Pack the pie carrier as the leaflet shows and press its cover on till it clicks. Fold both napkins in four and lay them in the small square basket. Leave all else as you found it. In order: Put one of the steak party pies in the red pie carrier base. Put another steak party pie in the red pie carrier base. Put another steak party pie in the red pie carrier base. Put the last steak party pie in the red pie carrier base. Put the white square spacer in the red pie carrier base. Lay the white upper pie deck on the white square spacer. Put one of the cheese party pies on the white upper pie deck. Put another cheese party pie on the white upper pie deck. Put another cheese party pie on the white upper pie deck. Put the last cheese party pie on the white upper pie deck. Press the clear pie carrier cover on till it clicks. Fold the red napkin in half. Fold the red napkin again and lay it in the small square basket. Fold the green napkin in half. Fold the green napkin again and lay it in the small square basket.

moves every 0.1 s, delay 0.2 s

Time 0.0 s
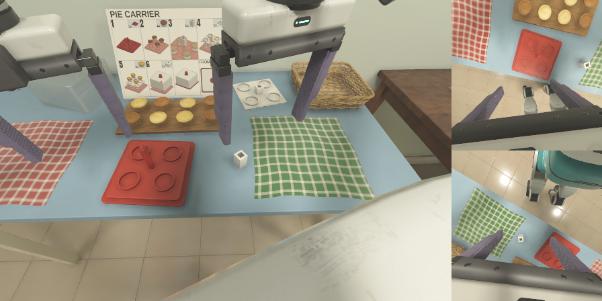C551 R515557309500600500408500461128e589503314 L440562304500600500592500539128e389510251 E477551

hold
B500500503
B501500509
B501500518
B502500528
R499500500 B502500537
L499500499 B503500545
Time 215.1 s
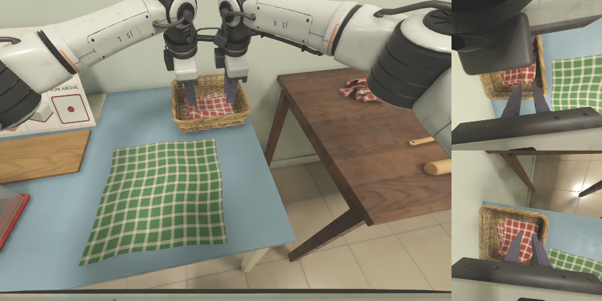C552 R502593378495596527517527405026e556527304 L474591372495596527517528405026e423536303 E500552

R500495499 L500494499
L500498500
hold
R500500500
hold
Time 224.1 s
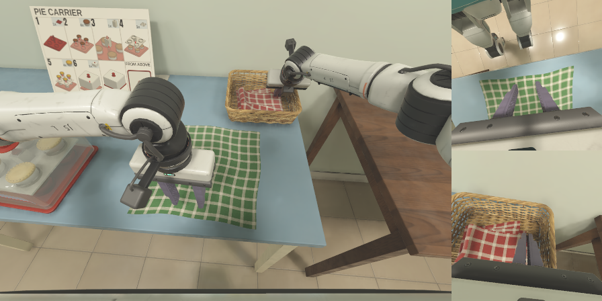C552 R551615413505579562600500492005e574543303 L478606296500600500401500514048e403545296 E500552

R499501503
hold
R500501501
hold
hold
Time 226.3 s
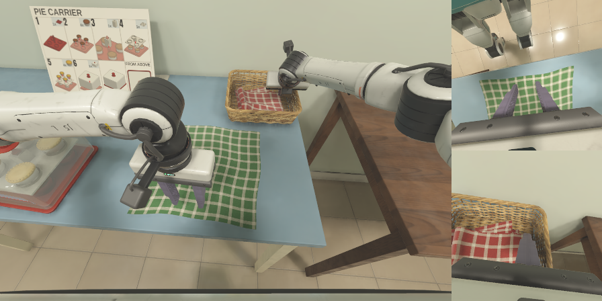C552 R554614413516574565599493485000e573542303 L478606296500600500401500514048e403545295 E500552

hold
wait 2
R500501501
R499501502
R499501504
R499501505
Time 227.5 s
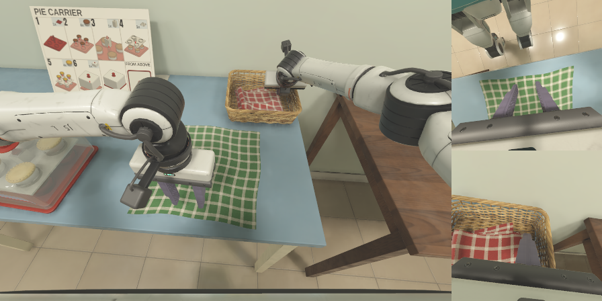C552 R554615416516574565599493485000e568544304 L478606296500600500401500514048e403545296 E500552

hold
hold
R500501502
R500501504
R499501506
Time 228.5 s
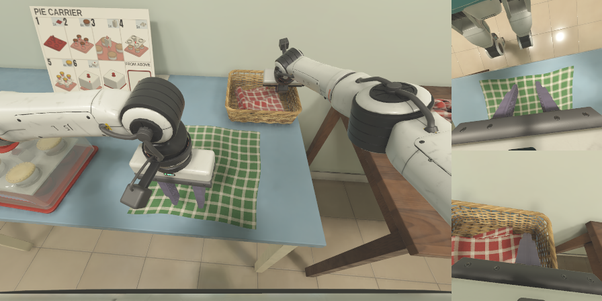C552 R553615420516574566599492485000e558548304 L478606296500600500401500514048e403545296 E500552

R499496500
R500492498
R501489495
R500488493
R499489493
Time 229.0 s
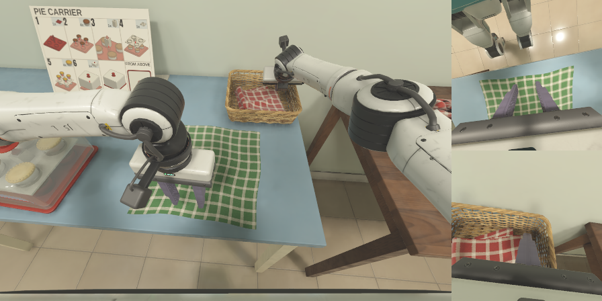C552 R553613419516574566599492485000e558547304 L478606296500600500401500514048e403545295 E500552

R499491493
hold
hold
R500501500
hold
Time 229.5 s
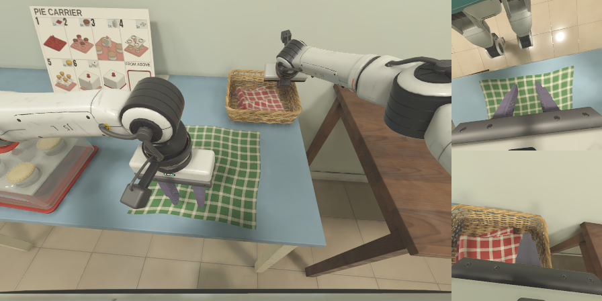C552 R552608416516574566599492485000e568541304 L478606296500600500401500514048e403545296 E500552

R500499499500500500510
R498494495498500501507
R495487490497499501511e510484500
R492480485496499501500
R491477481494499502513
R486474477493498503500
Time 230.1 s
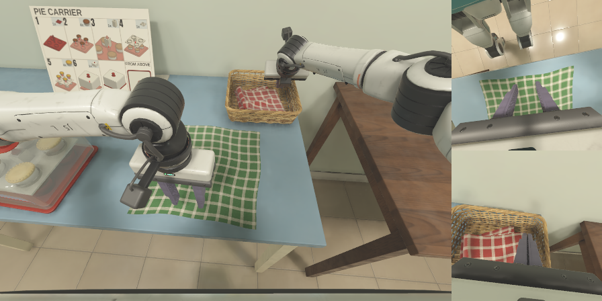C552 R551606414515575564599493486005e571537304 L478605296500600500401500514048e403545295 E500552

R481474473493498503507
R474479470491499503500
R468486468490500503506
R462492467490500503500
R459495468491500502506
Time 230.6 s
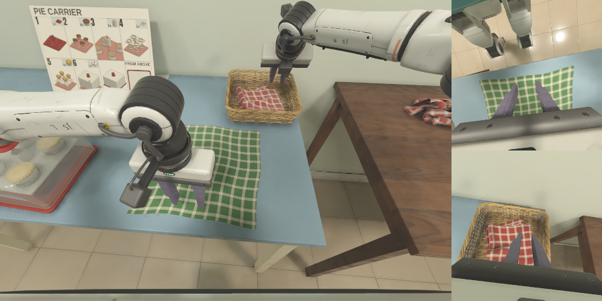C552 R542593401510583555599496489025e577525302 L478605296500600500401500514048e403545296 E500552

R458497468491500502500
R458497468491500502506
R460497468491501503500
R460497468491501503506
R463499471491500502500
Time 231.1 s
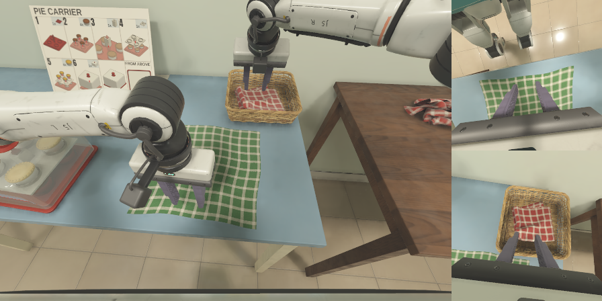C552 R521590383506591540599498489043e569521303 L478605296500600500401500514048e403545296 E500552

R466501476491500502500
R470508481493500502500
R472514486495500501500
R475520491495501501500
R478523495496501501500 L500501500
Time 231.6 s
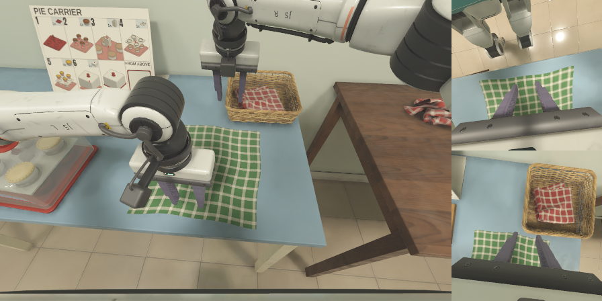C552 R501590369502597526599501488049e558521304 L478605296500600500401500514048e403545296 E500552

R482525498496501501500 L500506500
R485525499497501500500 L500512500e499502499
R490525499 L500515501
R495524500500500500500 L500515500
R499524501 L500515500
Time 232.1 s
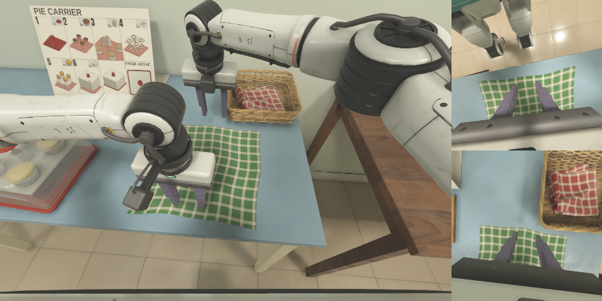C552 R490602366502598517599501486049e543530303 L478608296500600500401500514048e403546295 E500552

R500523502 L500514500
R500519501 L500512500
R500514500 L500510499
R500507500
L500501500
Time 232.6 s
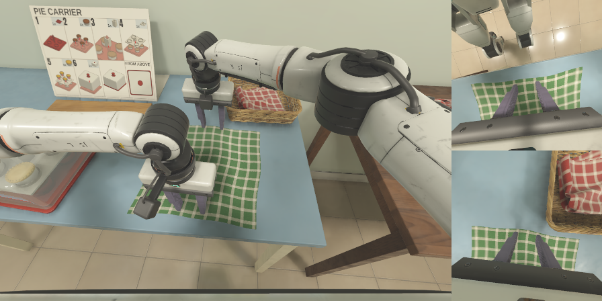C552 R489615366502599517599501486049e540537302 L478616296500600500401500514048e403550294 E500552

hold
hold
R500502501 L500503500
R500504501 L500505500
R500504500 L500505500
R500503500 L500504500
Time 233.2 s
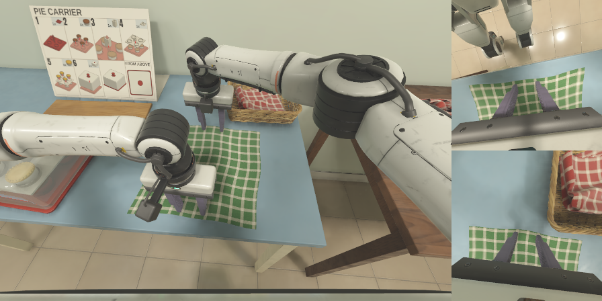C552 R489617366502598517599501486049e540538302 L478617296500600500401500514048e403551294 E500552

hold
R500502500
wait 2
R500502500500500500493 L500502500500500500494
R500502501
hold
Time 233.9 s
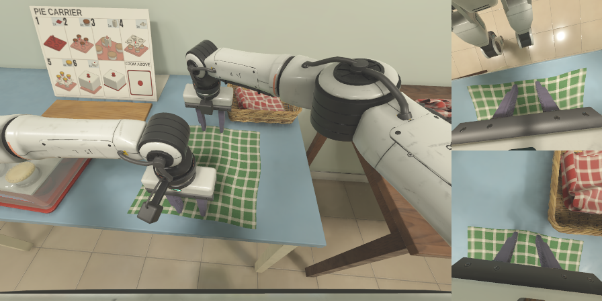C552 R489618367502598518599501486049e539539302 L478619296500600500401500514048e403551294 E500552

hold
hold
hold
R500502500500500501493 L500502500500500500492
hold
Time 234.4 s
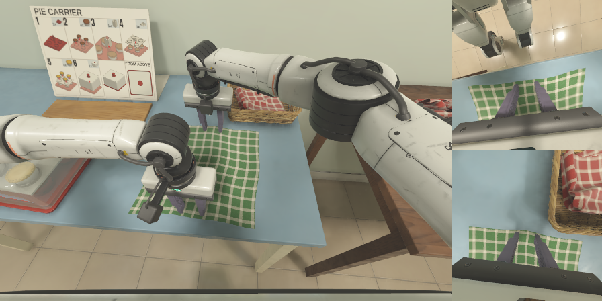C552 R489618367502598518599500486042e539539302 L478619296500600500401500514042e403551294 E500552

R500502501
hold
R500502500500500500494 L500502499500500500493
hold
R500502501
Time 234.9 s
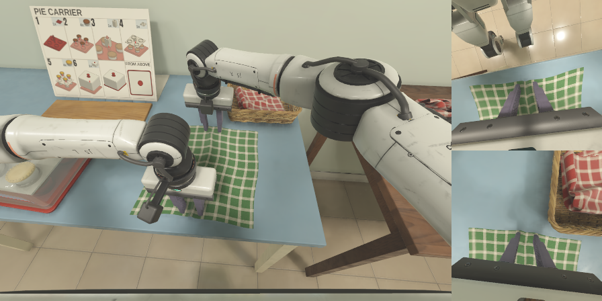C552 R489618367501598518599501486036e540539302 L478619296500600500401500514035e403551294 E500552

hold
L499502499499500500500
R500502500500500500497
R500502500500500500490
hold
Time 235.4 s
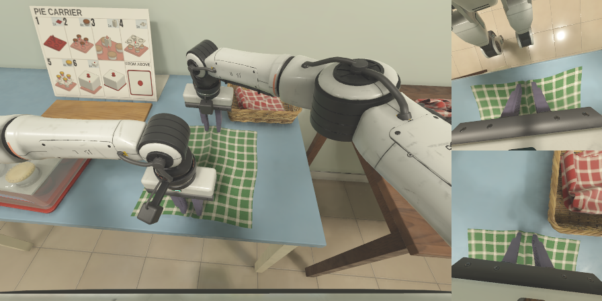C552 R489618367502598518599501486030e539539302 L478619296500600500401500514028e403551294 E500552

L500502499500500500494
R500502501
L500502499499500500493
L500502499499500500504
R500502501500500500503
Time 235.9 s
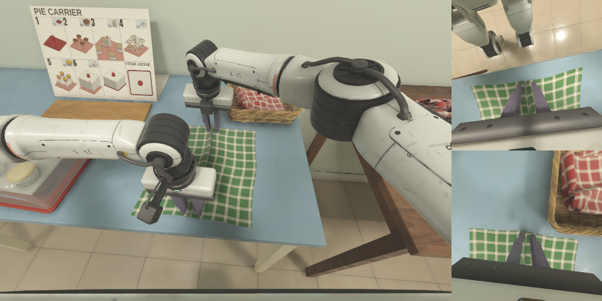C552 R489618367502598518599501486020e539539302 L478619296500600501401500514028e403551294 E500552

hold
hold
R500502500500500500495 L499502499500500500492
hold
hold
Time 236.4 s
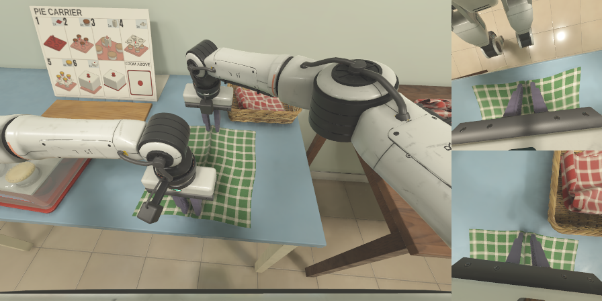C552 R489618367502598517599501486023e539539302 L478619296500600500401500513021e403551294 E500552

hold
R501502501
hold
hold
R500502501500500500493 L500502499499500500493
R500502501500500500493 L500502499499500500493
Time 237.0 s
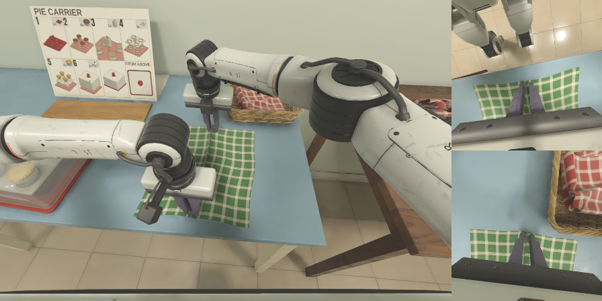C552 R489618367502598517599501486015e539539302 L478619296500600501401500513014e403551294 E500552

R500502500500500500495 L500502499500500500495
hold
R501502501
hold
hold
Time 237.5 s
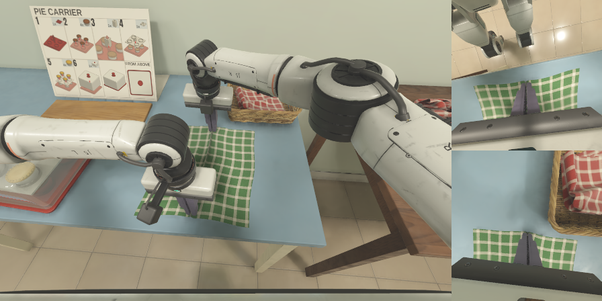C552 R489618367502598518599501486002e539539302 L478619295500600501401500513002e403551294 E500552

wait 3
R500495499500500501500 L499495498
R500488497500499501500 L499487497
R500480497500499502500 L500480496
R499476496 L501477495
R499475496500499502500 L502475496499499501500
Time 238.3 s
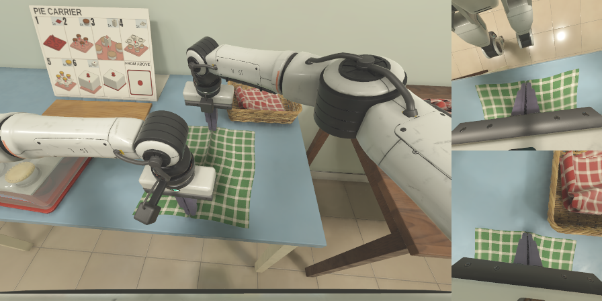C552 R489616366501598518599501487002e541538302 L478616295501600500401501513002e403550294 E500552

R498474496 L501474497499499501500
R498472498500498502500 L502472498500498501500
R497471499501497503500 L503471498500498501500
R497470499501497503500 L504470498500497501500
R497469499501497503500 L504469498500497501500e508473505
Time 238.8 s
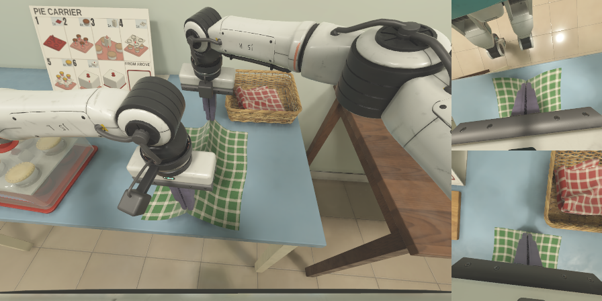C552 R488602365497598518599505489002e546530303 L479602293500600500401500512002e405543296 E500552

R497471500501497503500e504491501 L503471499500498501500e506467503
R497474500501497503500e504484498 L503474499499498501500e506472503
R497478500501497502500e502484498 L503478499499498501500
R498481500500498502500 L502481499500498501500e504481500
R499486500500499502500 L502486499e502482499
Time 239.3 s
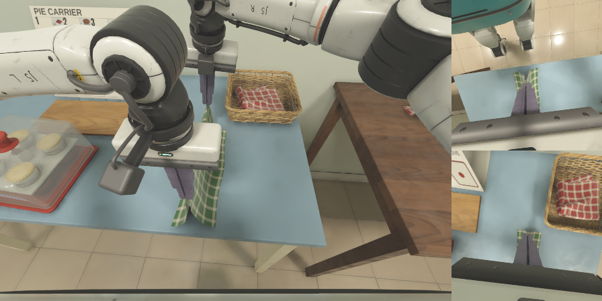C552 R486586364490598520599511495002e550522303 L481586292497600500400497507002e408530298 E500552

R499489500 L502490500e500484498
R499494500 L501495500e500492499
R499499500500499500500
hold
hold
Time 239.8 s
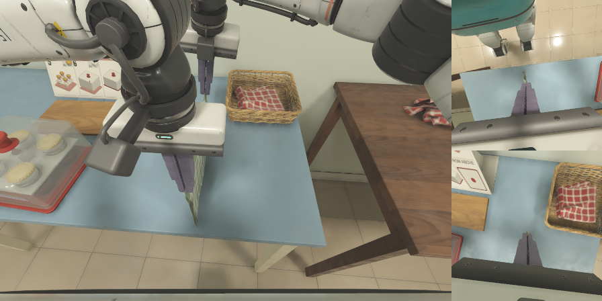C552 R485579364488597520599513497002e551518303 L482579292497600500400497505002e410522298 E500552

hold
hold
hold
hold
hold
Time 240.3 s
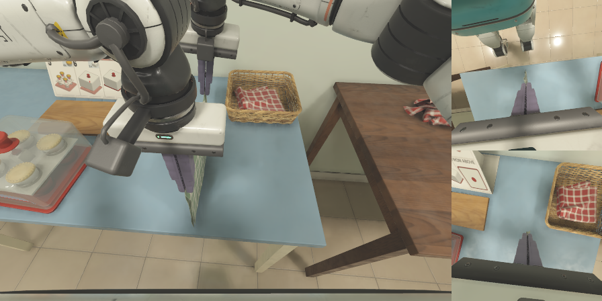C552 R485579364488597520599513498002e551518303 L482579292497600500400497505002e410522298 E500552

hold
hold
hold
R505505500500500501500 L504505500500499501500
R509511500 L509511499
